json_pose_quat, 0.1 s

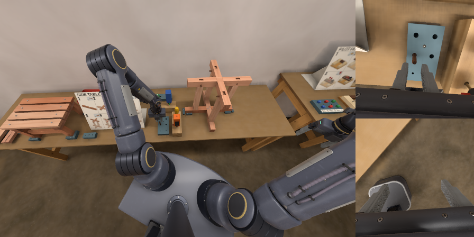R 483 -485 311, 0 0 -100, -21 -98 0, 98. L 379 323 105, 0 -1 -100, 44 -90 0, 24. Base. Camera 35 26 857, 47 20 -86, 40 -92 0
{"right": {"position": [0.483, -0.485, 0.311], "rotation": [0.002, -0.994, 0.108, -0.001], "gripper": 0.098}, "left": {"position": [0.379, 0.323, 0.105], "rotation": [0.002, 0.975, 0.223, -0.002], "gripper": 0.024}, "base": [0.000, 0.000, 0.000]}

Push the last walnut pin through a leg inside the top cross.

{"left": {"position": [0.379, 0.324, 0.104]}}
